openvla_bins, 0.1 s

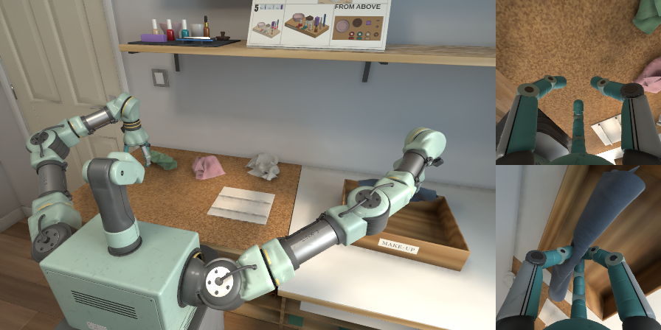R 515 78 932, 15 58 80, -32 79 -52, 7, tips 0 -16 145, 8 5 144, -7 5 144. L -427 -15 1108, 2 84 55, 22 -54 81, 44, tips 0 30 146, 26 -15 147, -26 -15 147. Base. Camera 666, 1 -88 -47

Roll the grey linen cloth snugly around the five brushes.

128 133 131 128 128 128 0 128 128 128 128 128 128 128 128 128 128 128 128 128 128 128 79 128 128 128 128 128 128 128 128 128 128 128 128
